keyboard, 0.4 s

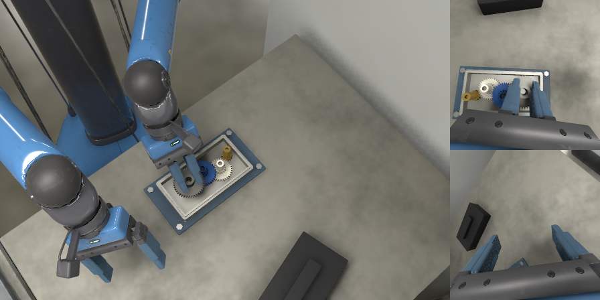R -158 858 165, 39 84 -38, -92 36 -15, 94. L -69 900 336, 28 85 -45, -86 0 -52, 21. Base. Camera 981, 0 91 41, 100 0 0

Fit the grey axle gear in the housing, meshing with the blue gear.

L> f8 x21
